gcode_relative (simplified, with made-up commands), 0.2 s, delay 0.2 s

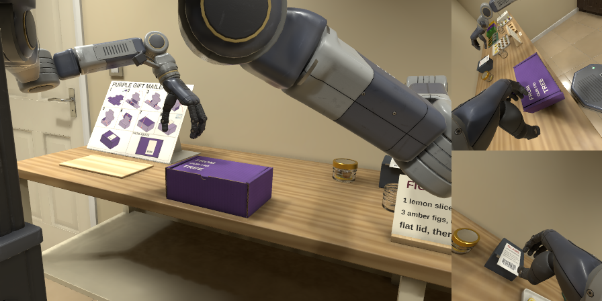R 715 -407 160, 48 -1 -88, 88 -2 48, 31, tips 15 24 124, 21 70 125, 4 70 125, -13 71 122, -27 73 109. L 495 143 162, -8 10 -99, -8 99 11, 73, tips 15 -3 124, 21 -91 126, 4 -91 126, -12 -91 122, -28 -92 108. Base. Camera -258 -387 329, 86 45 -23, 46 -89 2

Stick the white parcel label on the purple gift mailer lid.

T1 G91 G1 X10.8 Y0.1 Z-27.0 A0.0 B-2.6 C0.1 S33.3
T2 G91 G1 X0.0 Y0.0 Z0.0 A0.0 B0.0 C0.0 S72.9
